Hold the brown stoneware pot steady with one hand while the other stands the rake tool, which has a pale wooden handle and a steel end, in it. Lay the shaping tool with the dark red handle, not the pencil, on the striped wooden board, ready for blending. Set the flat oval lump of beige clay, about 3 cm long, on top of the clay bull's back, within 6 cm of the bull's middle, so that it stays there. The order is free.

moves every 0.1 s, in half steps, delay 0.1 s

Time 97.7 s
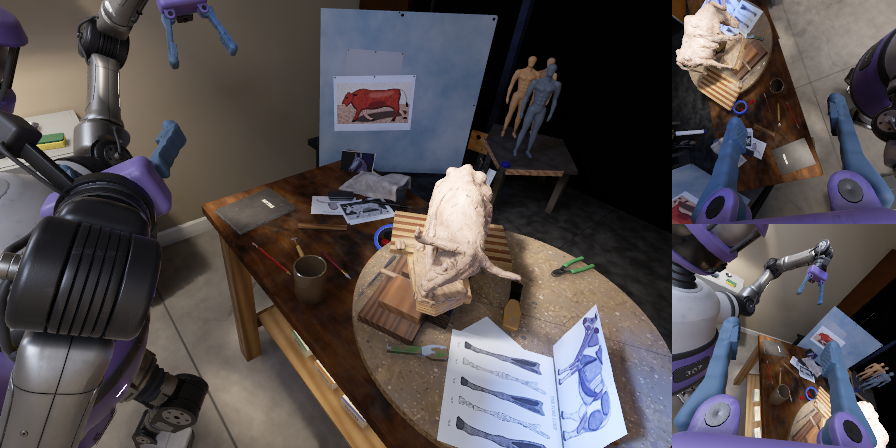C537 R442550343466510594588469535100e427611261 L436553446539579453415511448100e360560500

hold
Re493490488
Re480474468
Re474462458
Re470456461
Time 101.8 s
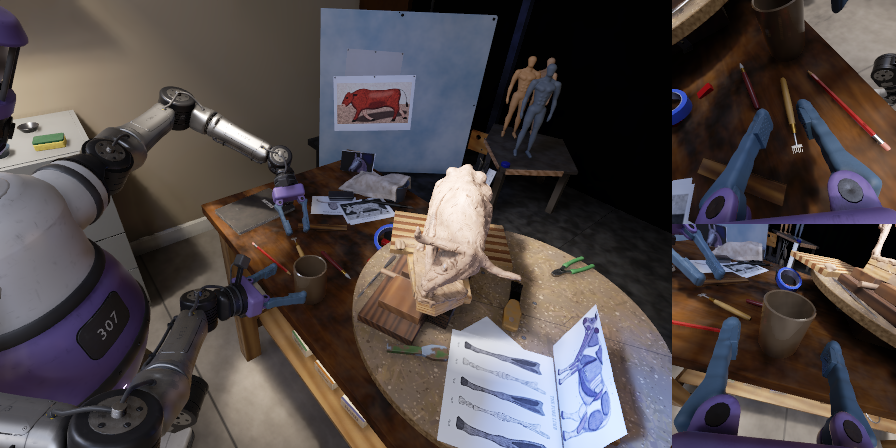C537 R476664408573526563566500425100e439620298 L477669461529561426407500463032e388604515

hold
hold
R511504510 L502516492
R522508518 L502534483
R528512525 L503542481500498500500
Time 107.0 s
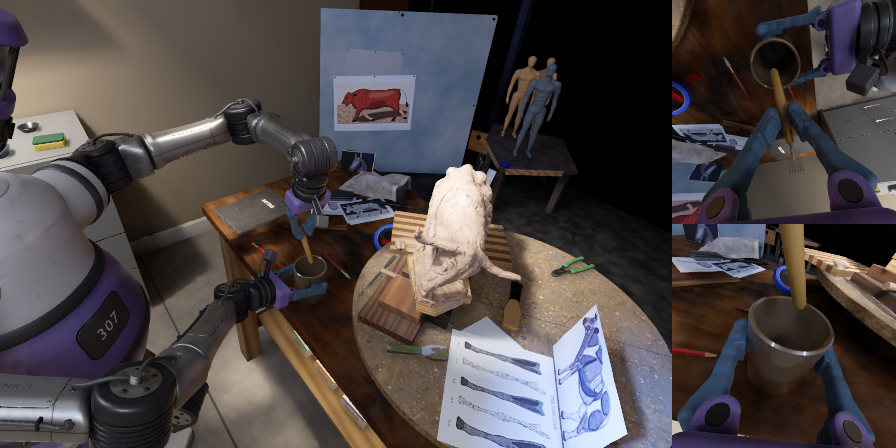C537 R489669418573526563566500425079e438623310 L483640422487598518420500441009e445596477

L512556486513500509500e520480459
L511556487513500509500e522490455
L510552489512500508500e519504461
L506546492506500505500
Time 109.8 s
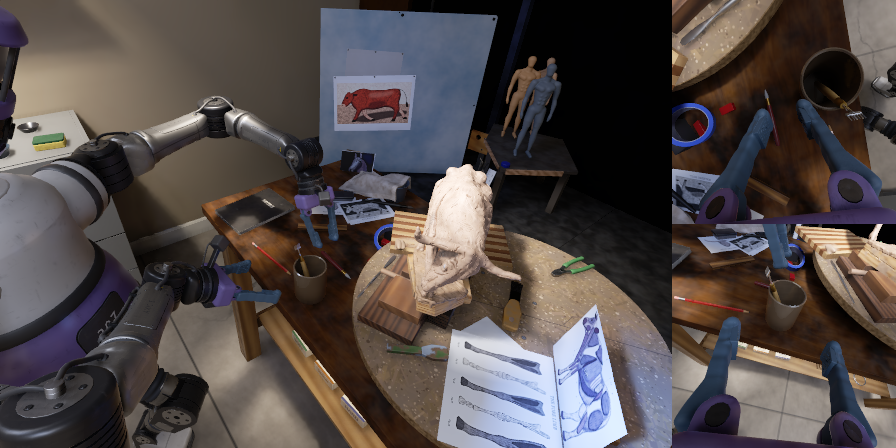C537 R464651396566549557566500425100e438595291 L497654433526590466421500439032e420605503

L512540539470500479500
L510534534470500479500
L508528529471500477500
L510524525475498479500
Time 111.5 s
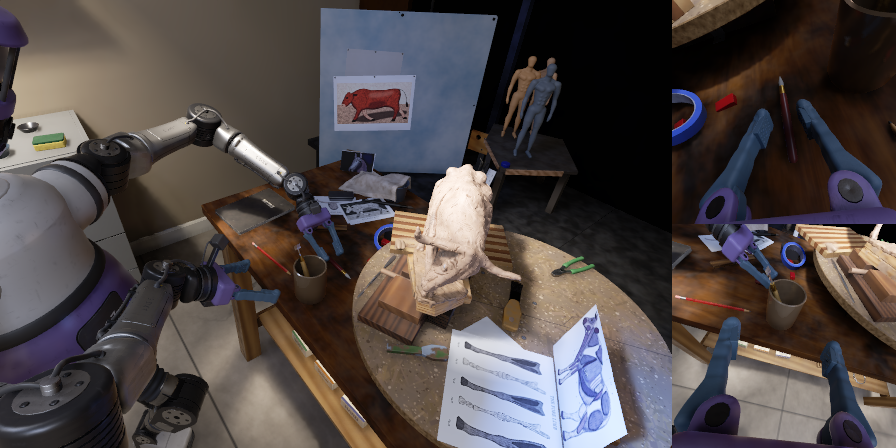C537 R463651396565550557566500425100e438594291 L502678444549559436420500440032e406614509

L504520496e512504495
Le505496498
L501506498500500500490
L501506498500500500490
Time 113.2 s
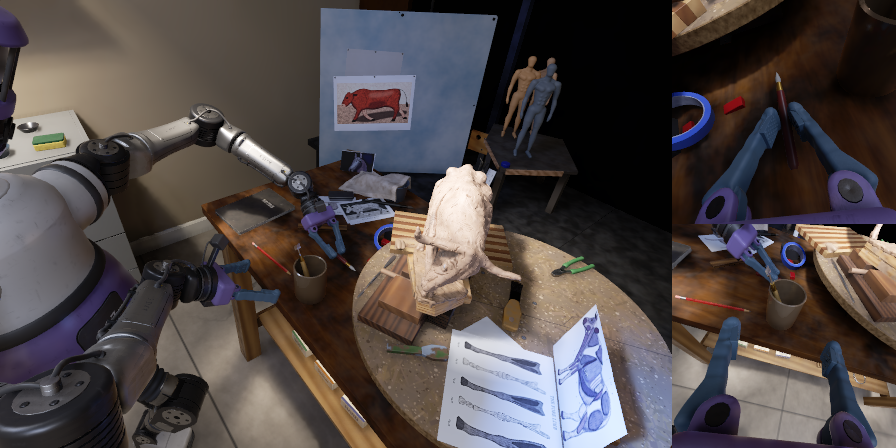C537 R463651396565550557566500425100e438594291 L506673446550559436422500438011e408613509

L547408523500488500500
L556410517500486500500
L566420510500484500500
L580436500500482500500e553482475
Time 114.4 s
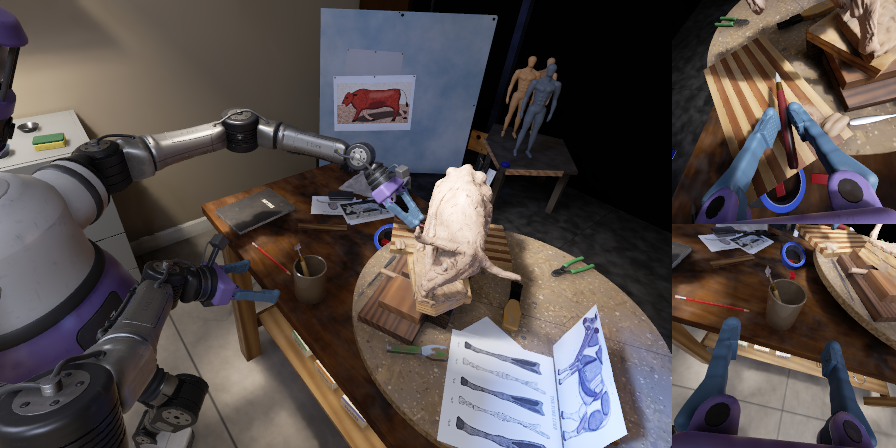C537 R463651396565550557566500424100e438594291 L555645442568559457447500415011e440606485

hold
hold
hold
hold
L500510500
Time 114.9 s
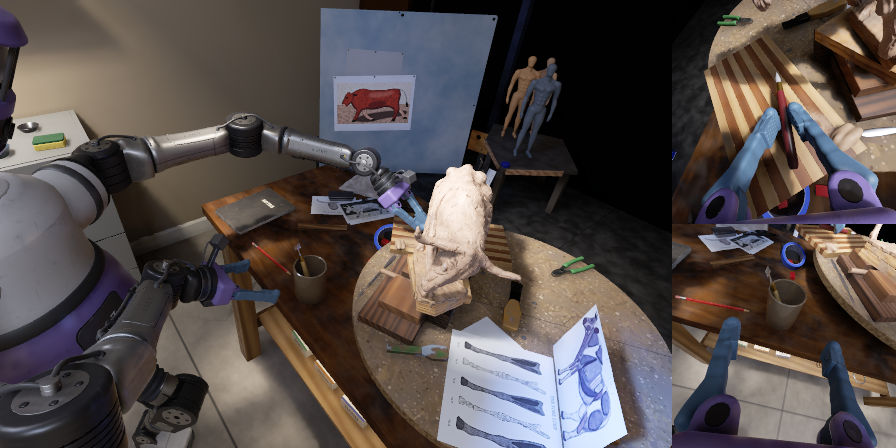C537 R463651396565550557566500424100e438594291 L558647441569559458448500415011e442607483

L500518500
L500522500
L500518500500500500521
L500510500
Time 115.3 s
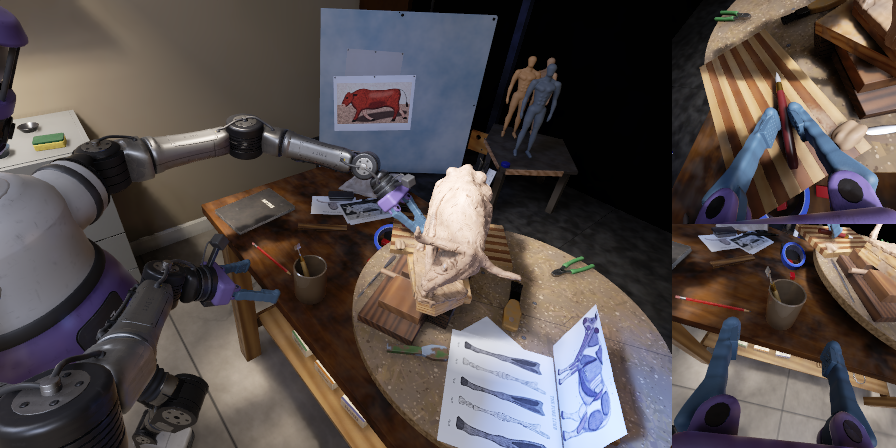C537 R463651396565550557566500424100e438594291 L558650442569559458448500415011e442609482

hold
hold
hold
hold
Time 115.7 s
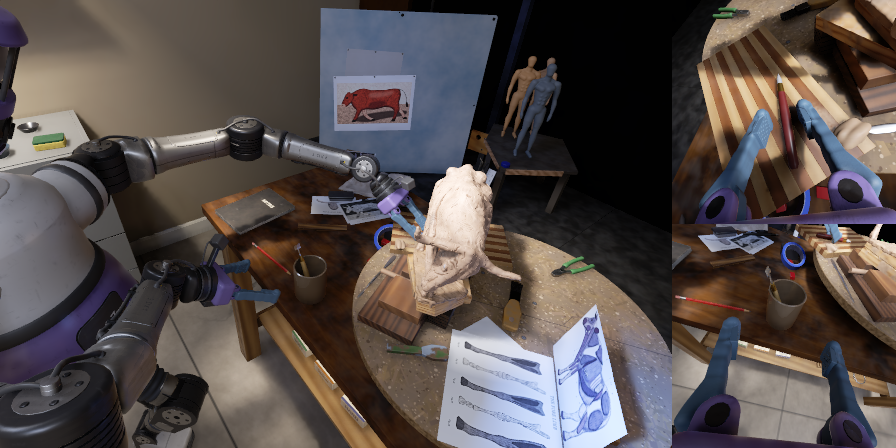C537 R463651396565550557566500425100e438594291 L558651442569559458448500415032e442610482

L493486501500496500500
L485470499498492499516
L468460489499486497500
L452464476499480497500
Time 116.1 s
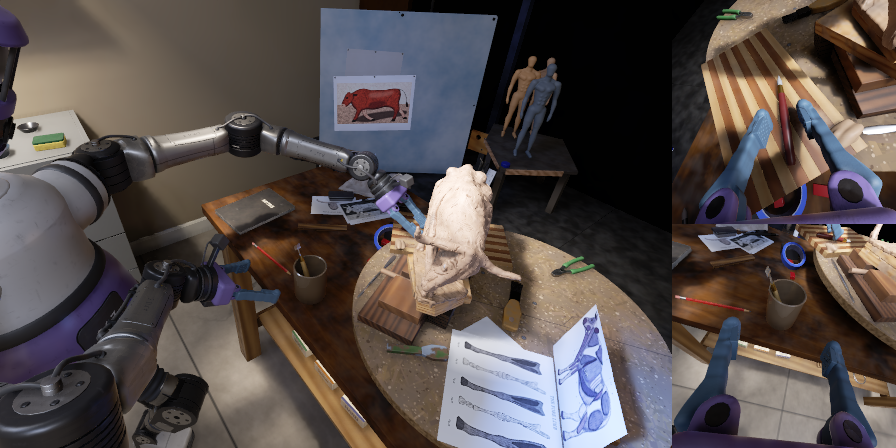C537 R463651396565550557566500425100e438594291 L557648442571558460451500413032e441607485

L444478468499480497500
L443492465499482497500
L454498471498484499500
L468498480498488499500
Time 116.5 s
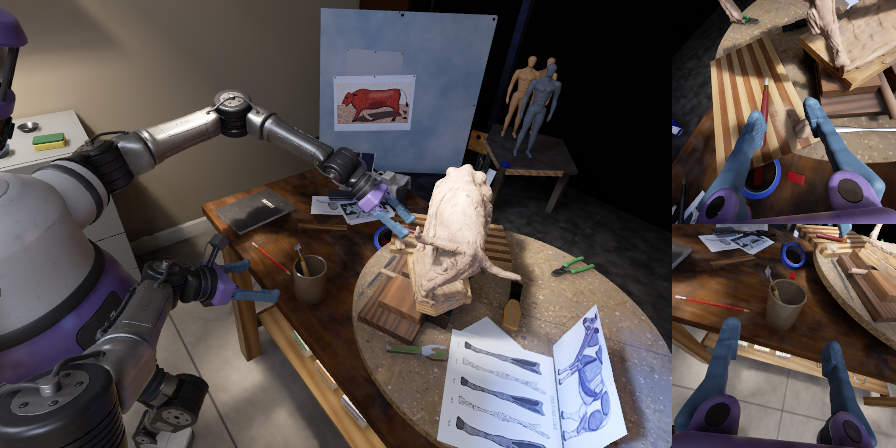C537 R463651396565550557566500425100e438594291 L545643435577556470463501407048e434596491

L483498489498494499500
hold
hold
L504512497500502500500
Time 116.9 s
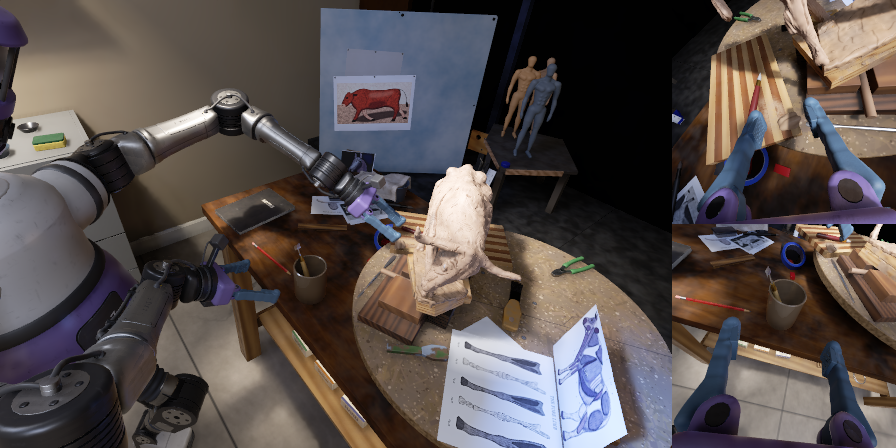C537 R463651396565550557566500425100e438594291 L540643432579555474469500405048e433597493

L507522495
L511528496500504500500
L510526498
L508526497500504500500
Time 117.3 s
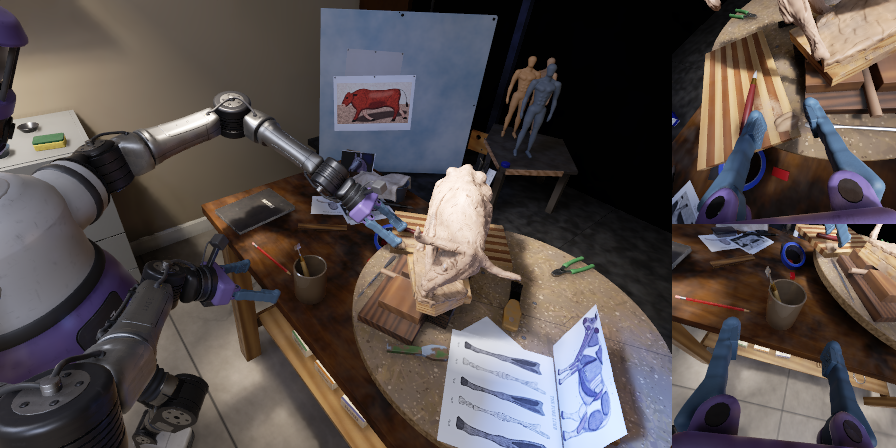C537 R463651396565550557566500424100e438594291 L542647431579555473467500406048e434598491

L508522497e509502491
L505516498
hold
hold
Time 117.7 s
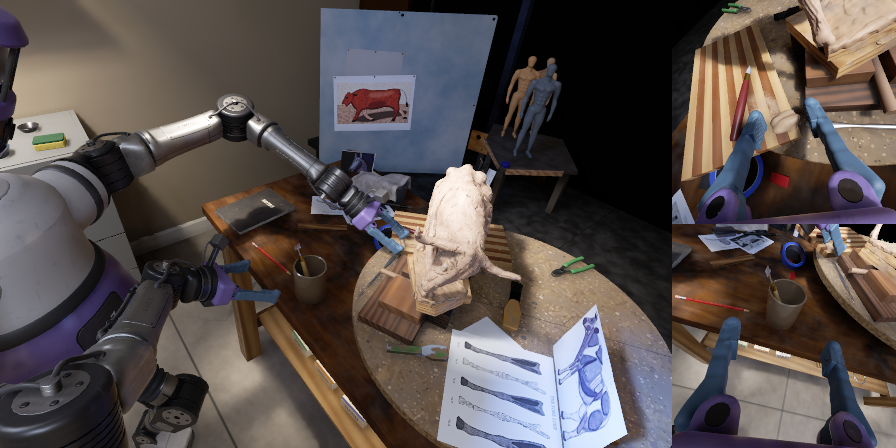C537 R463651396565550557566500424100e438594291 L543652431578555471465500406048e436600490

L499498502500500500480
hold
L500500500
hold
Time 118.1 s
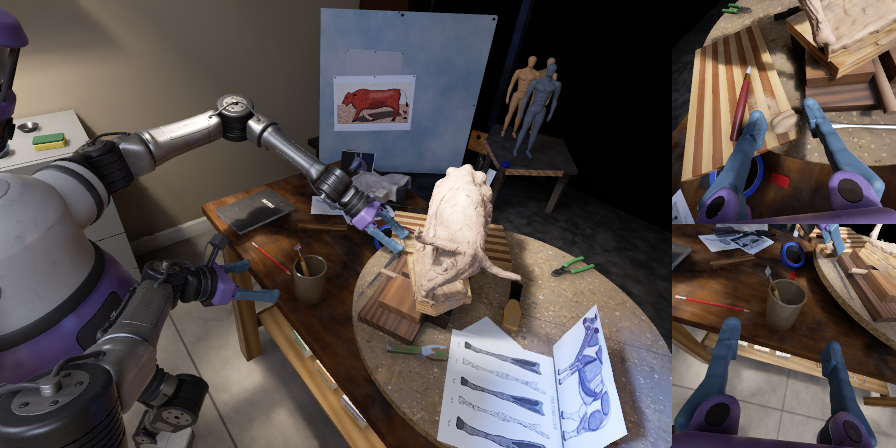C537 R463651396565550557566500425100e438594291 L543651431578555471465500406036e436599490

hold
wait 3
L501480498
L500458496
L500432491
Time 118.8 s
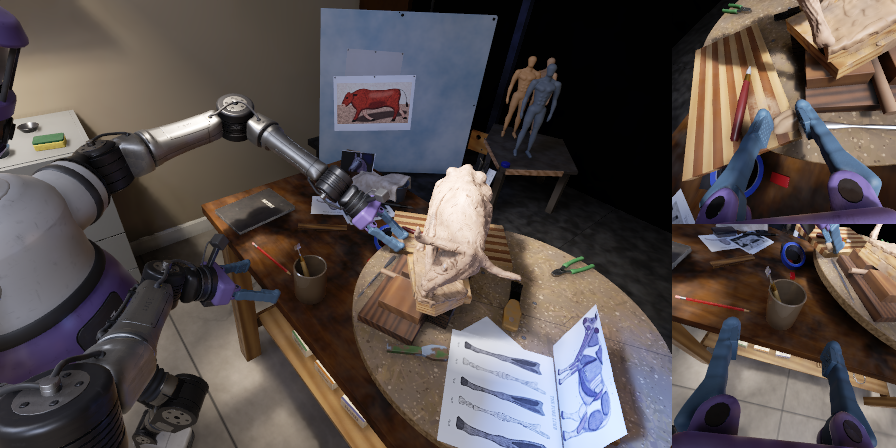C537 R463651396565550557566500425100e438594291 L543650431578555471465500406029e436599490

L498414486500498500500e497462496
L497404479e500456491
L497404474
L498404468500498500500
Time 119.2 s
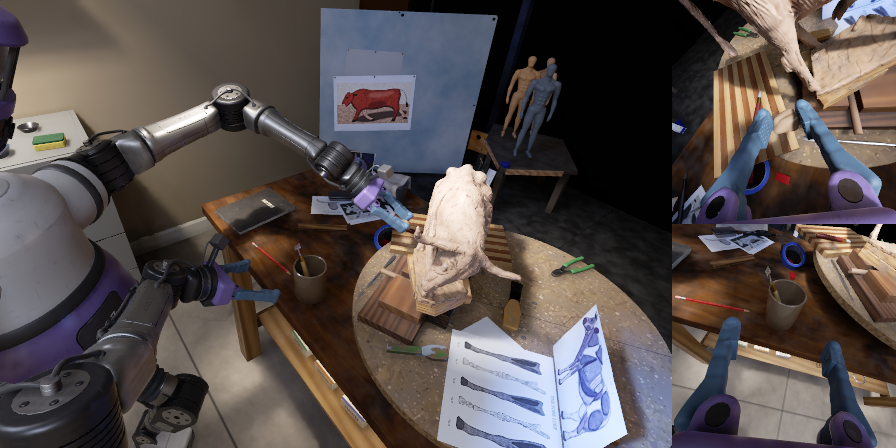C537 R463651396565550557566500425100e438594291 L543632428578555472466500406029e435591489

L501406462
L505406458500498500500
L510410456500496500500e515454461
L518412455
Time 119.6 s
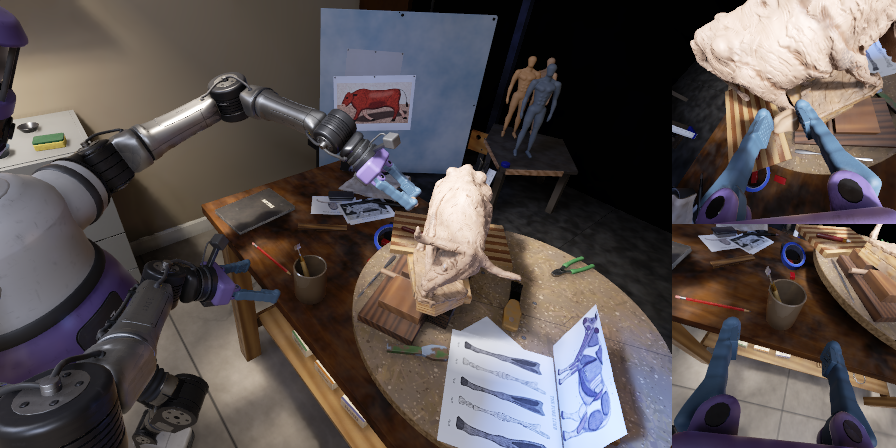C537 R463651396565550557566500424100e438594291 L543611420579555473467500406029e437583484

L523414453500498500500
L532418453500498500500
L539420452
L546428451501496498500
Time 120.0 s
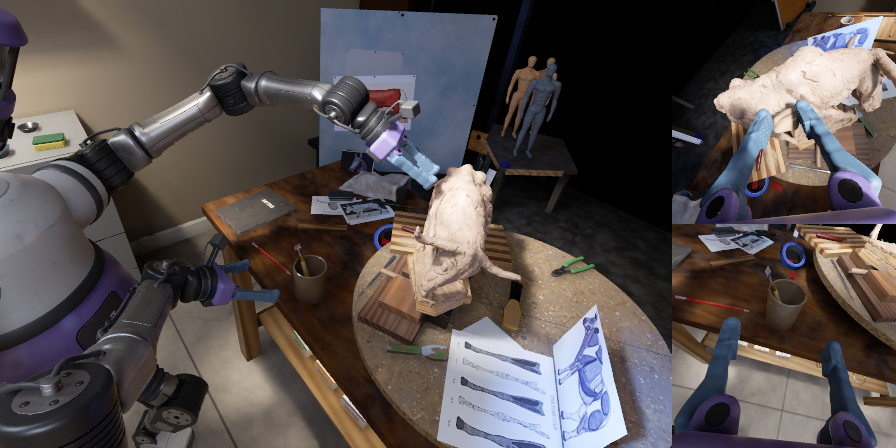C537 R463651396565550557566500424100e438594291 L548591409579556474469500405029e442575472

L548444452
L540468460
L530490470498498499500
L516498486
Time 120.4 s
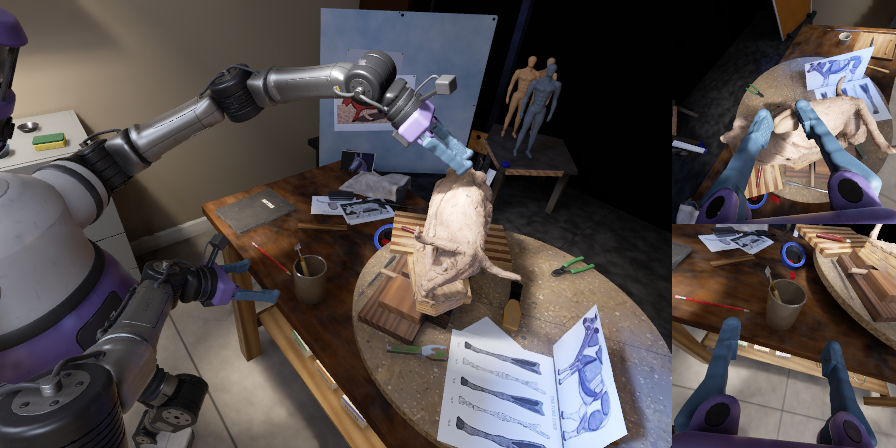C537 R463651396565550557566500424100e438594291 L558579399579556476471500404029e449571453

L506500496501498498500
hold
hold
L503508499
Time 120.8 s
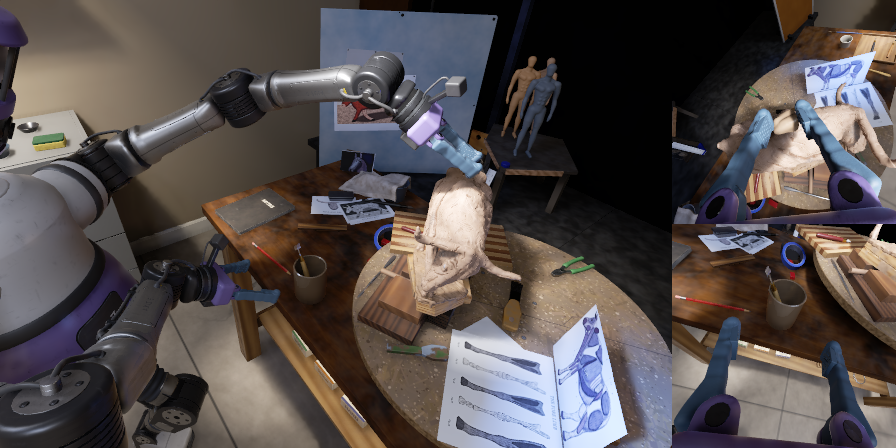C537 R463651396565550557566500425100e438594291 L560579397580555477472500404029e450572448

L504516500
L505520498
L505520498
L505518498
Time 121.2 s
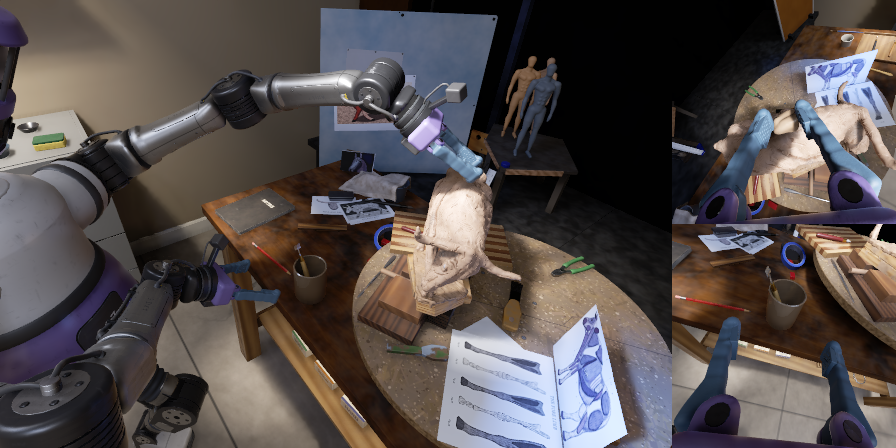C537 R463651396565550557566500425100e438594291 L561582397580555477472500404029e450573449

L506518501500500500515
L504510500
hold
hold
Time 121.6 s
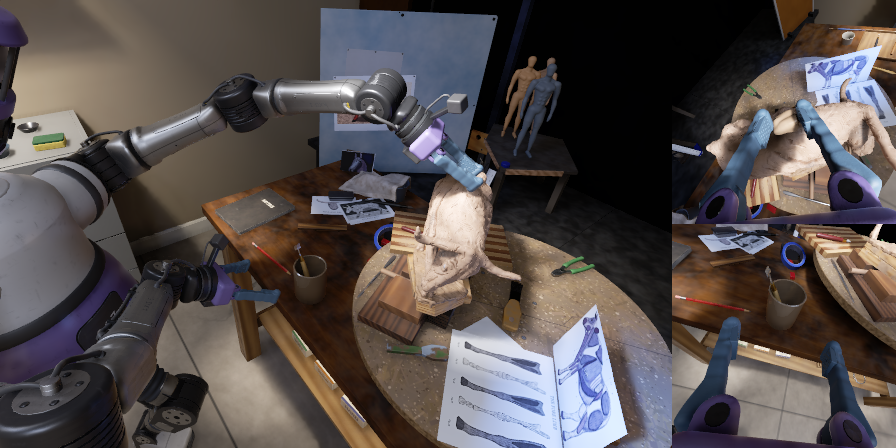C537 R463651396565550557566500425100e438594291 L562585397580555477472500404039e451574449

hold
L500500500
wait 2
L489486504
L477470506
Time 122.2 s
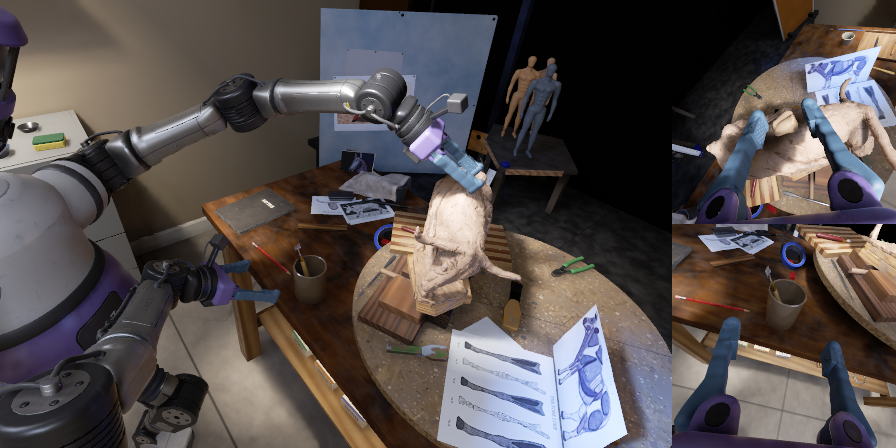C537 R463651396565550557566500425100e438594291 L562585397580555477472500404044e451574449

L460462514
L445464517
L427470522e458468566
L412474526
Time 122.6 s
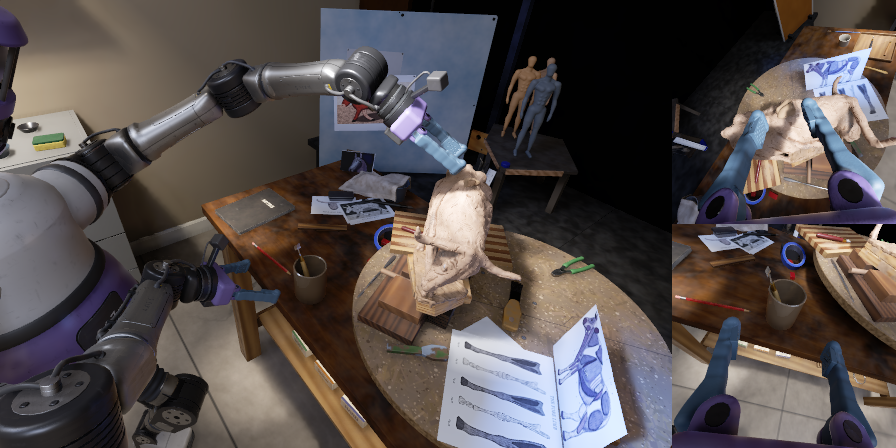C537 R463651396565550557566500425100e438594291 L552577400580555477472501404044e446569457

L409474526
L416476526
L436482517
L458488513
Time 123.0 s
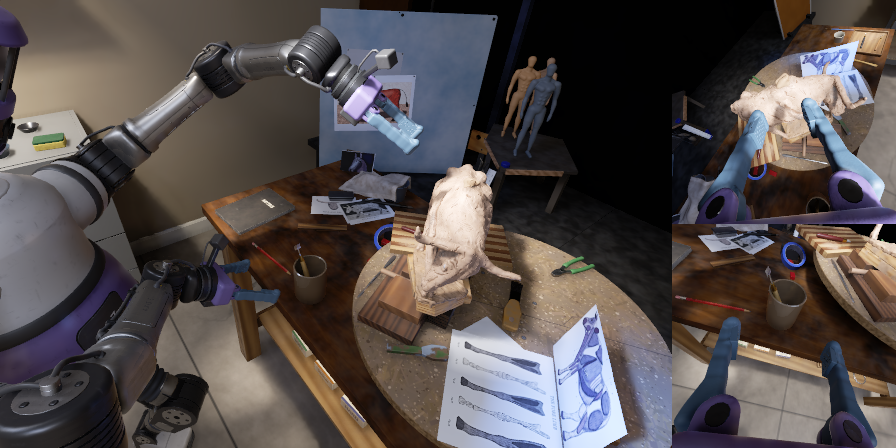C537 R463651396565550557566500425100e438594291 L532571405580555477472501404044e436565472

L479494505
hold
hold
hold
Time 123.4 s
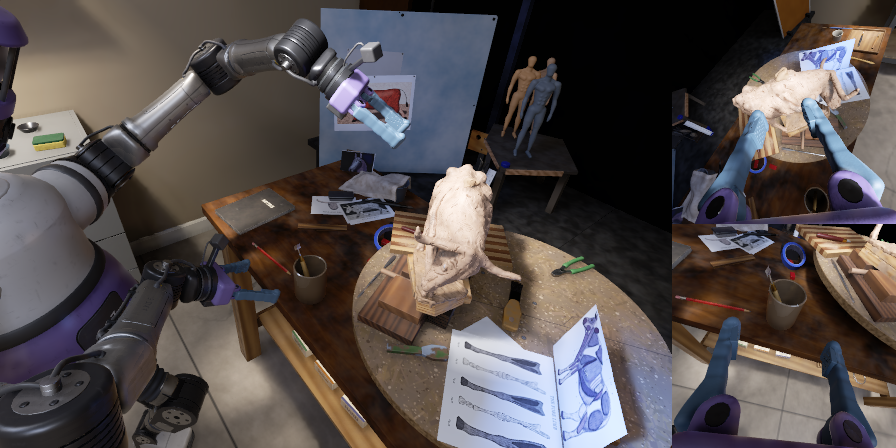C537 R463651396565550557566500425100e438594291 L528570407580555477472500404044e433564476

hold
hold
hold
hold
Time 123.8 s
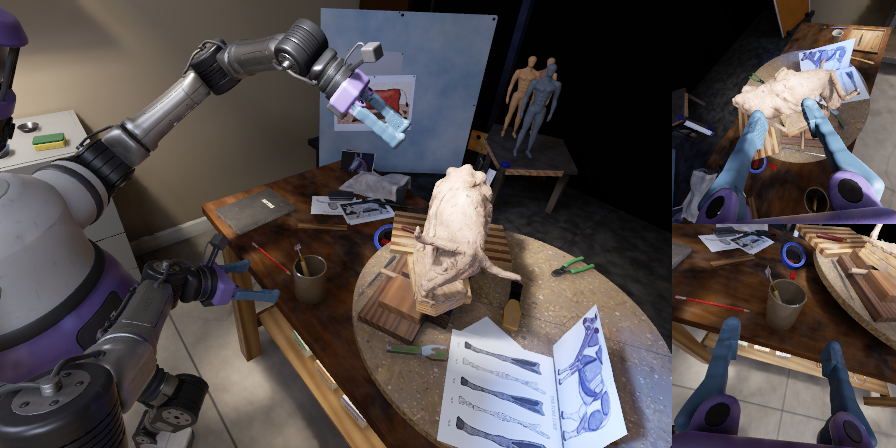C537 R463651396565550557566500425100e438594291 L528570407580555477472500404044e433564476

hold
hold
hold
hold
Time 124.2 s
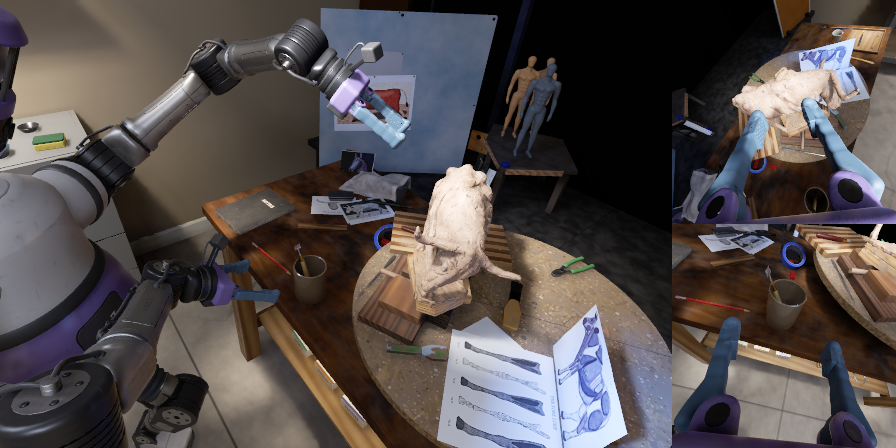C537 R463651396565550557566500425100e438594291 L529570407580555477472500404044e433564476

done
